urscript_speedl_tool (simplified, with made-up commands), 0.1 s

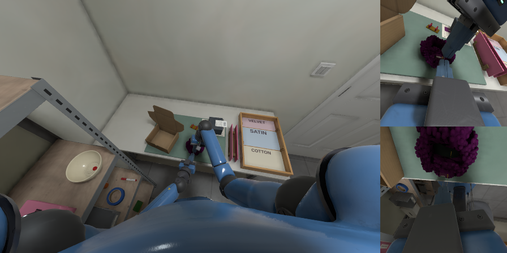R 29 787 360, -24 95 -20, 97 24 -6, 0. L 16 806 324, 32 38 87, 95 -18 -27, 0. Base. Head -7 55. Camera 896, 0 82 57, 100 0 0

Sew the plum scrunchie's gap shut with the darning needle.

right: speedl(in_tool([0.000, 0.000, 0.000, 0.00, 0.00, 0.00]), a=5)
right: rq_move(217)
left: speedl(in_tool([0.000, 0.000, 0.000, 0.00, 0.00, 0.00]), a=5)
left: rq_move(255)
set_base([0.000, 0.000, 0.00])
set_head([0.00, 0.00])
